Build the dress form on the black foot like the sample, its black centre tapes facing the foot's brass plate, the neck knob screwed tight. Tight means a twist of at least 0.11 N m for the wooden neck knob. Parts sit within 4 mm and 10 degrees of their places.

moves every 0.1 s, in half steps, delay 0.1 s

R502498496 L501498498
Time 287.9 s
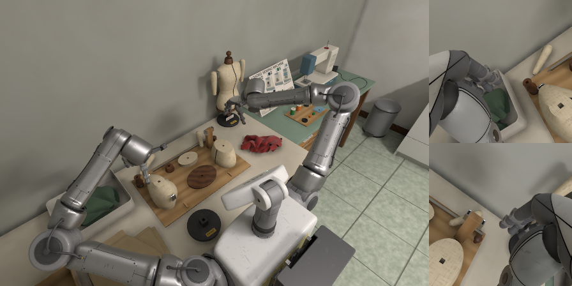C543 R518690499500600500434500575104t509490633i525612635m507613635r489613631e610624435 L420682405500600500566500425104t509510633i525388635m506387635r489387631e387661321

hold
Rr500489501
Rr499455493
Ri501500500r499438468
Rr500450443
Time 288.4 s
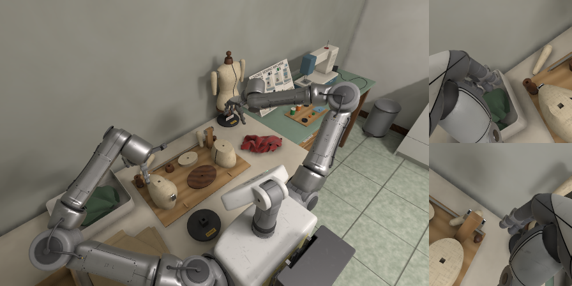C543 R518690499500600500434500575104t509490633i525612635m507613635r488578628e610624435 L420682406500600500566500425104t509510633i525388635m506387635r489387631e387661321

Rr500479452
hold
Rr501500493
hold
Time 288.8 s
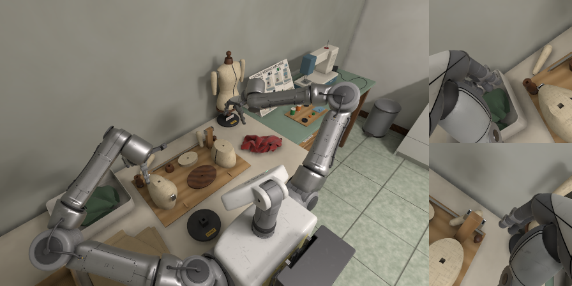C543 R518690499500600500434500575104t509490633i526612635m507613635r488544573e610624435 L420682406500600500566500425104t509510633i525388635m506387635r489387631e387661321

R501496498r501500499
R508494502502500501500
R517488507502502501500
R530480512503504504500
R542476519504504505500
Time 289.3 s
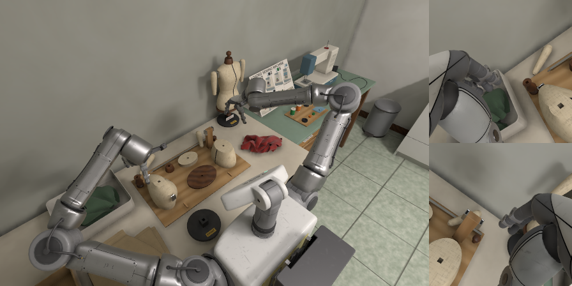C543 R519689500500600500435500576104t509490633i526612635m507613635r489544571e612625435 L420682406500600500566500425104t509510633i525388635m506387635r489387631e387661321

R551474523504504505500
R556474526504504505500
R559478526502502505500
R559486526501500507500
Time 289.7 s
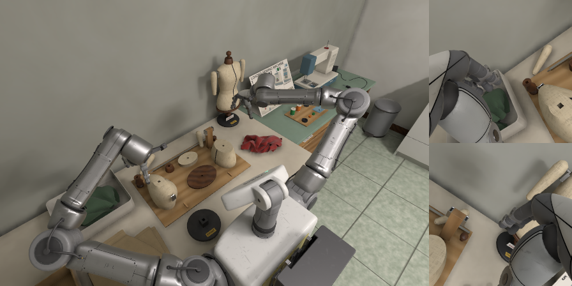C543 R528684505496600503437495577104t509490633i526612635m507613635r489544571e622632435 L420682406500600500566500425104t509510633i525388635m506387635r489387631e387661321

R553494524499500506500
R543504521498496504500e534568525
R529512518496492503500e525578537
R511520513496488503500e514588549
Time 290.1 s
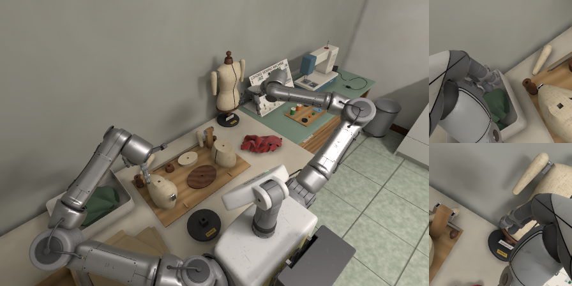C543 R539683511491600502436492577104t509490633i526612635m507613635r489544571e632645439 L421682406500600500566500425104t509510633i525388635m506387635r489387631e387661321

R492526510496484503500e499590556
R471528502496478500500e481596567
R452526496497474496500e461588575
R431520489498470495500e443574576
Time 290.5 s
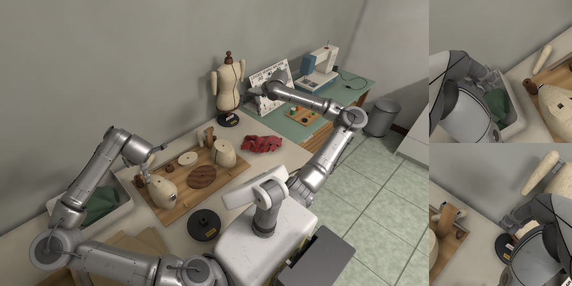C543 R537688513489599498428493569104t509490633i526612635m507613635r489544571e632662448 L420682406500600500566500425104t509510633i525388635m506387635r489387631e387661321

R420514484499468493500e431558572
R412506477502466492500e420544568
R411498472506468489500e414528560
R413492468508468489500e415516551
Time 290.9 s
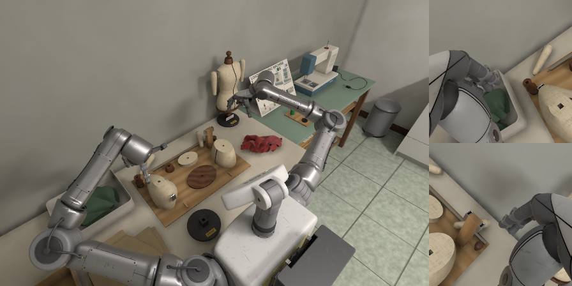C543 R522692511495600495414498551104t509490633i526612635m507613635r489544571e620674463 L420682406500600500566500425104t509510633i525388635m506387635r489387631e387661321

R417486464508470489500e417506543 L500498496
R426484464508472490500e418500537
R436482467508476490500e430498528
R449484472509482491500e441494520
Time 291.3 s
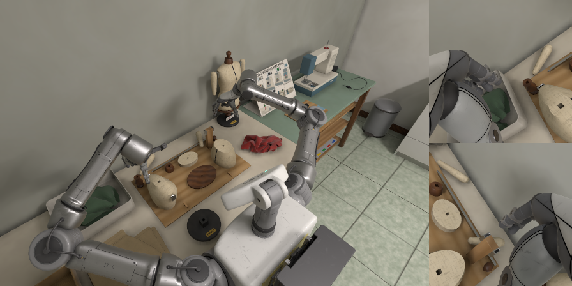C543 R505690505504600500405503532104t509490633i526612635m507613635r489544571e603675472 L420682406500600500566500425104t509510633i525388635m506387635r489387631e387661321

R461486476508486493500e454492513
R476490482505490496500e467496510
R488492489e481498506
hold
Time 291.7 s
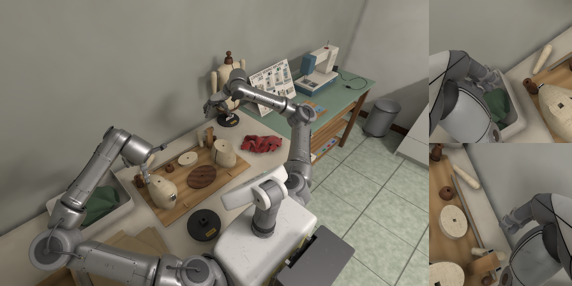C543 R497687501509599506403507521104t509490633i526612635m507613635r489544571e594674475 L420682405500600500566500425104t509510633i525388635m506387635r489387631e388661321

hold
hold
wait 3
R500496496
hold
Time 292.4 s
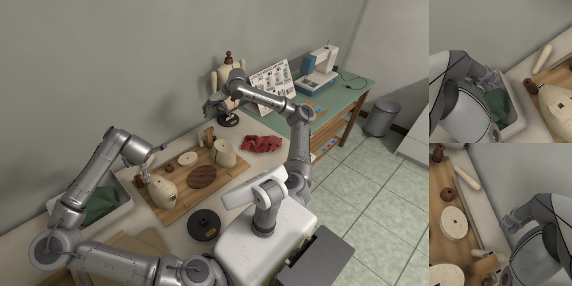C543 R496687500509599506402507521104t509490633i526612635m507613635r489544571e593673475 L420682406500600500566500425104t509510633i525388635m506387635r489387631e387661321

hold
hold
R488518509501494498500t501505501i500497501m500497500
R473540524501488498500t501508501i500493501m500494500
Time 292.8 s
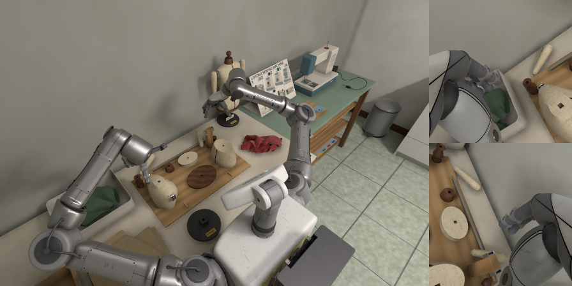C543 R496687500509599506402507521104t509490633i526612635m507613635r489544571e593673475 L420682405500600500566500425104t509510633i525388635m506387635r489387631e387661321

R456560539501482498500t502510500i500491500m500491500
R449568547502480496500t502510500i500490499m500490500
R445576550502480496500t502510500i500491499m500490500
R445576550504480497500t502510500i500491500m500490500
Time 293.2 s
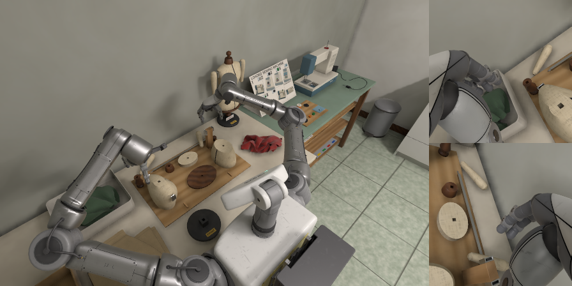C543 R487700509510599507401510508081t511503634i526599635m506601635r489544571e585679478 L420682406500600500566500425104t509510633i525388635m506387635r489387631e387661321

R445576550504478497500t502510500i500491500m500489500
R445576550504478497500t502510500i500490500m500489500
R445576550504478497500t501503500i500495500m500494500
R445578550504480497500t500503500i500495500m500495500
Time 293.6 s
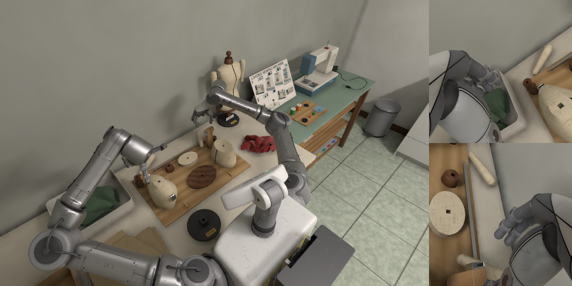C543 R476716520511599510401512493055t513516634i526587635m506587635r489544571e571687480 L420682406500600500566500425104t509510633i525388635m506387635r489387631e387661321

R448578549504480497500t500503500i500496500m500496500
R454578546504482497500t500509499i500495500m500495499r500500499
R471576532503488499500t500499500i500499500m500499500r500499500
R489570517502494501500t500502500i500498500m500498500r500499500
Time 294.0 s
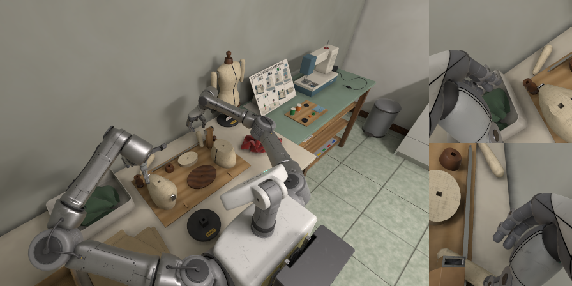C543 R465733530512599512403514480045t514521634i526582635m506582635r489544571e553693479 L420682406500600500566500425104t509510633i525388635m506387635r489387631e387661321

R501558507t500498500i500501500m500501500r500500501e489524494
R505544503
R504522500
hold
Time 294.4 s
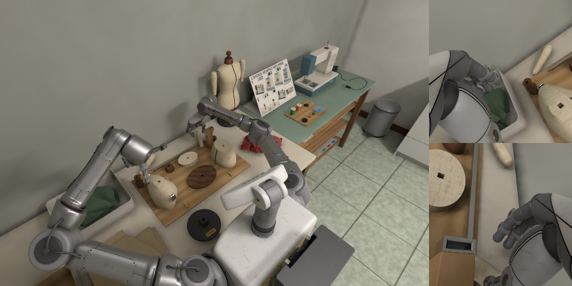C543 R465744532511599512403514478047t513519634i526583635m506583635r489543572e549698478 L420682405500600500566500425104t509510633i525388635m506387635r489387631e387661321

hold
hold
R506516501503500499500
R509532505
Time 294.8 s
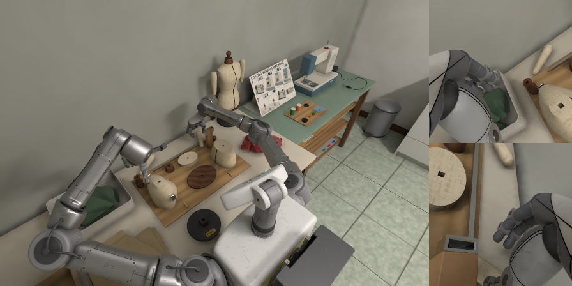C543 R465745532511599513403514478048t513519634i526583635m506583635r489543572e549699478 L420682405500600500566500425104t509510633i525388635m506387635r489387631e387661321

R511542506
R509538505
R507536504
R504530502
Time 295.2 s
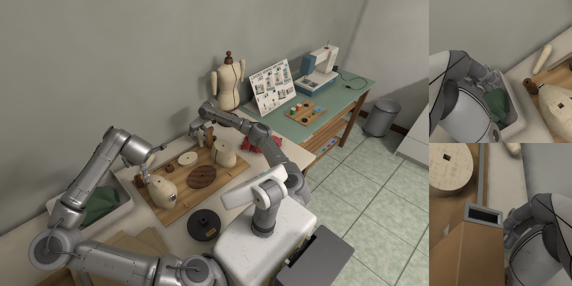C543 R467753534512598514403514479048t513519634i526583635m506583635r489543572e550703477 L420682406500600500566500425104t509510633i525388635m506387635r489387631e387661321

R501516498
R502504496
hold
hold
Rt501506501i499493500m500494501
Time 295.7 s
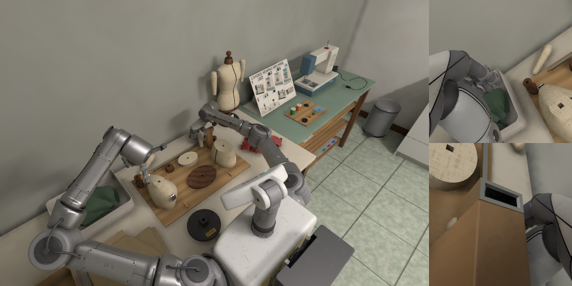C543 R467757534511598514403514479048t513519634i526583635m506583635r489543572e550705477 L420682405500600500566500425104t509510633i525388635m506387635r489387631e387661321

Rt502513501i500495501m500495502
Ri500495501m500494501
Ri500494500m500493500
Ri499492500m500492499
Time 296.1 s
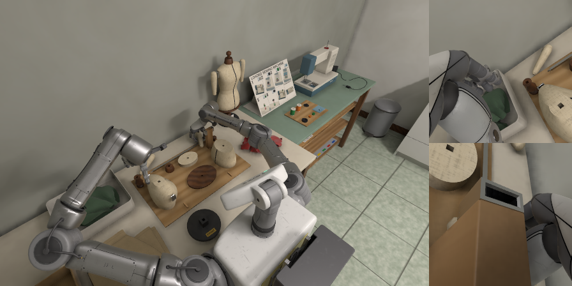C543 R467757534511598514403514479032t515530635i525578636m506578637r489543572e550705477 L420682405500600500566500425104t509510633i525388635m506387635r489387631e387661321

Rt501503499i499493499m500491498
Rt501505498i499491498
Ri499491497
Rt502510498
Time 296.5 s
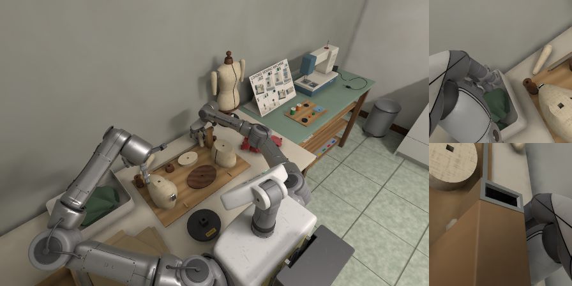C543 R467757534511598514403514479028t515527635i525571636m506572636r489543572e550705477 L420682405500600500566500425104t509510633i525388635m506387635r489387631e387661321

Rt503514498i500493499
Rt503519497
hold
R502494496
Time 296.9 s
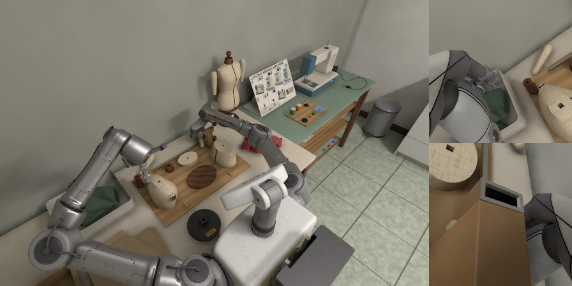C543 R467757534511598514403514479027t515528635i526570636m507572636r489543572e550705477 L420682405500600500566500425104t509510633i525388635m506387635r489387631e387661321

R497476494t501504499
R492456489t501506497
R488438484t502509496
R487428482t503514496
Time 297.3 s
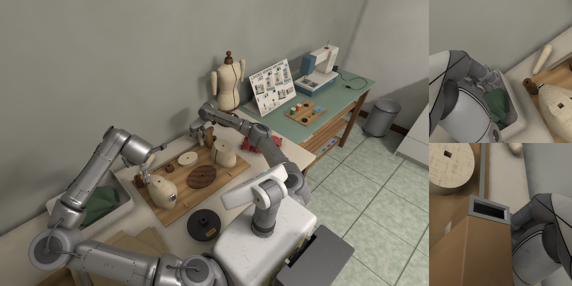C543 R466753534512598514403514479028t514526635i526569636m507572636r489543572e550703477 L420682406500600500566500425104t509510633i525388635m506387635r489387631e387661321

R489418478t504519495
R491410475t504521495e496454503
R500406470500498500500
R511406467500496500500
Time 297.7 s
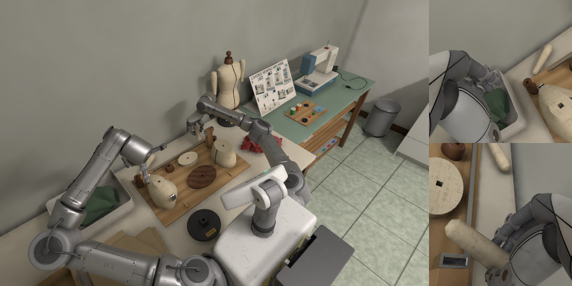C543 R464737530511598514403514479027t515529634i526571636m507573636r489543572e550696478 L420682405500600500566500425104t509510633i525388635m506387635r489387631e387661321

R535412462502494501500
R554420459504490502500
R571430454505486503500
R580440450507482504500
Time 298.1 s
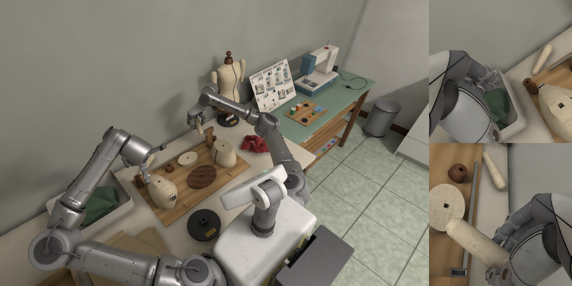C543 R469719523510598517404514475027t515530634i526572637m507574637r489543572e560689480 L420682405500600500566500425104t509510633i525388635m506387635r489387631e387661321

R587452445513480505500e605484496
R592466441517478507500
R595478436520476509500
R595486436522476510500
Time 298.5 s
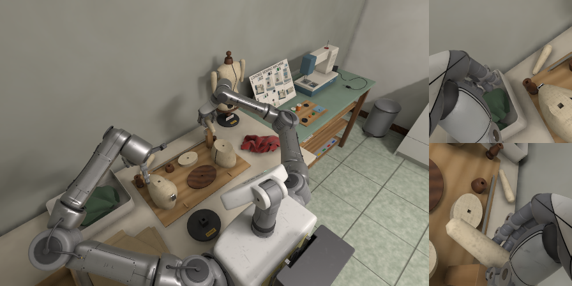C543 R486709512503596527408513463027t515530634i526572637m507574637r489543572e582685479 L420682406500600500566500425104t509510633i525388635m506387635r489387631e387661321

R596492437518476508500
R597498439515478506500
R597506444507482504500
R597512448500484500500e603446433
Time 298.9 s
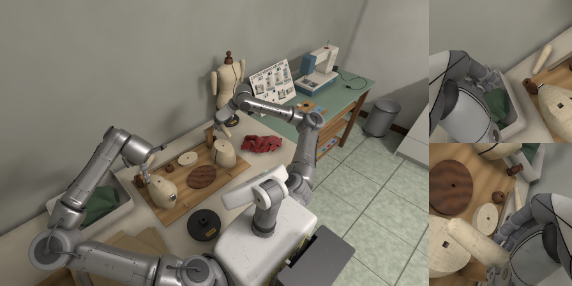C543 R505707500492591541414514451027t515530634i526572637m507574637r489543572e609681470 L420682406500600500566500425104t509510633i525388635m506387635r489387631e387661321

R598518451496488495500
R597522453492490493500
R594528453490490492500
R593534455490490492500
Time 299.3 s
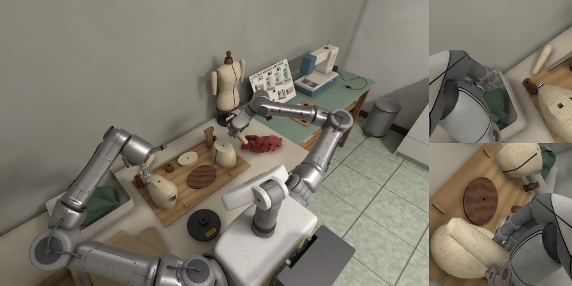C543 R524711490489591539419515443027t515530634i526572637m507574637r489543572e628668454 L420682406500600500566500425104t509510633i525388635m506387635r489387631e387661321

R586548456492492493500
R578560458493492496500
R567574461496492498500
R557584467499492497500
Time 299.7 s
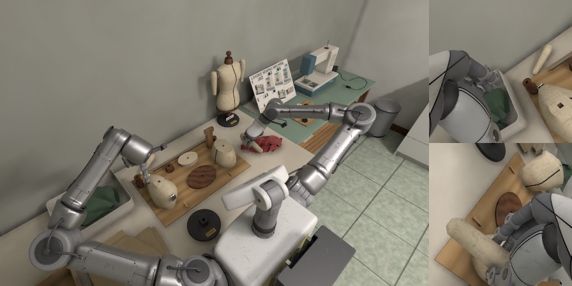C543 R542720481490594534424515437027t515530634i526572637m507574637r489543572e635649437 L420682405500600500566500425104t509510633i525388635m506387635r489387631e387661321

R549592470501492498500
R540590472500494500500
R534582475500494500500
R528570479502494501500
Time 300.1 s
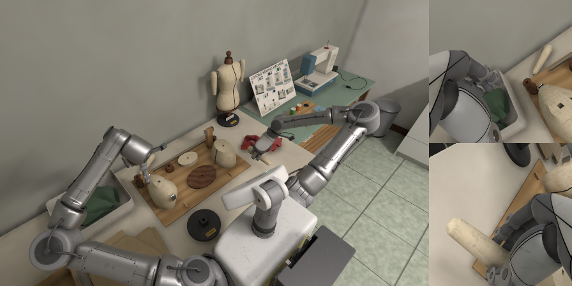C543 R552739475489594533427515433027t515530634i526572637m507574637r489543572e636645433 L420682406500600500566500425104t509510633i525388635m506387635r489387631e387661321

R521554482
R515538485503498499500
R509518491
R503504495
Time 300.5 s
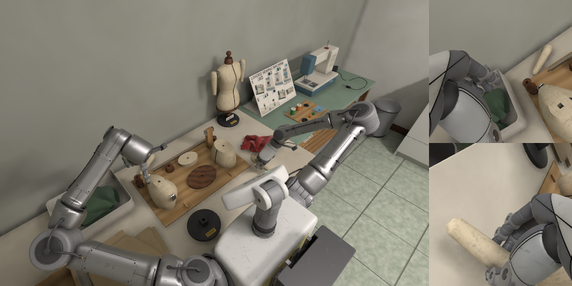C543 R556751472487593534429515431027t515530634i526572637m507574637r489543572e636647435 L420682406500600500566500425104t509510633i525388635m506387635r489387631e387661321

hold
hold
R509506496496498503500
R518516496494498506500
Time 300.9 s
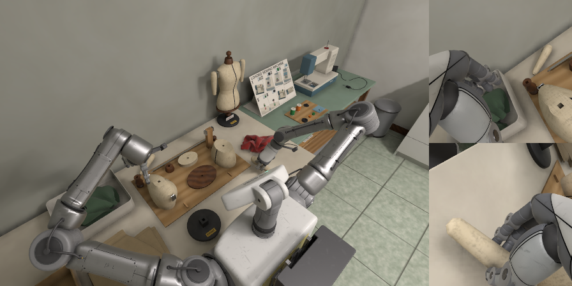C543 R557752472488593534429516431027t515530634i526572637m507574637r489543572e635647435 L420682406500600500566500425104t509510633i525388635m506387635r489387631e387661321

R521522495492498507500
R520520497493500505500
R513518498
R506514497499500502500
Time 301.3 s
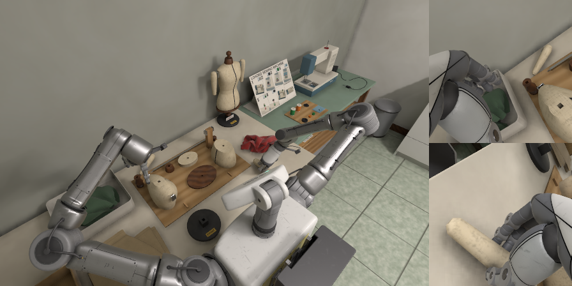C543 R561757471483594529429509430027t515530634i526572637m507574637r489543572e636649436 L420682406500600500566500425104t509510633i525388635m506387635r489387631e387661321

R502512496
R501508498
R499504497
hold
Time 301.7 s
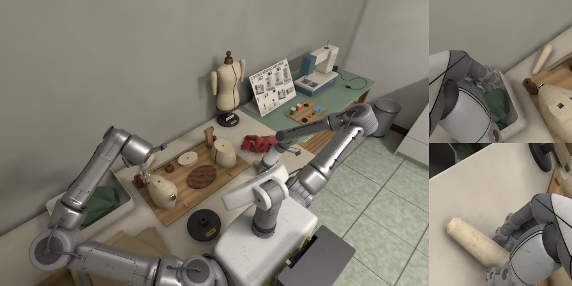C543 R561760471483594529429508430027t515530634i526572637m507574637r489543572e636650437 L420682406500600500566500425104t509510633i525388635m506387635r489387631e387661321

hold
R501500498t502513497i499493499m500495499 L486506476504498497500
Rt501505499i500498499m500498499 L469516453508494493500
Rt500499500i500500499m500501500 L451522432512492491500
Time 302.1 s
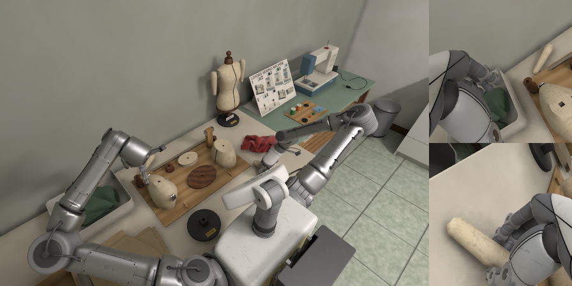C543 R561760471483594529429508430027t515530634i526573637m507574637r489543572e636650437 L419683403501600501566500425104t509510633i525388635m506387635r489387631e387662319

R500494496i500501500 L442526423513490489500
R505476491t500499500m500501500 L440528417513490489500
R508452486i500501500m500501500 L441530415513490489500
R501430485498504499500t500497500i500502500m500503500 L441530413514490487500
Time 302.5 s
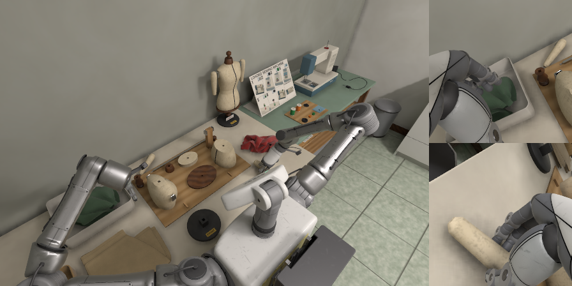C543 R561757470483594529429508430031t515528634i526574637m507576637r489543572e636649436 L407689389508599511571502430104t509510633i525388635m506387635r489387631e386668294

R487418491498508499500t499494500i499506499m500505499 L439530412514488487500
R462420511496516500500t499491500i499509499m500506499 L438530414514488487500
R440428531494524499500t499494500i500506499m500504499 L440530417512490486500
R425434541492530498500 L441530420511490488500
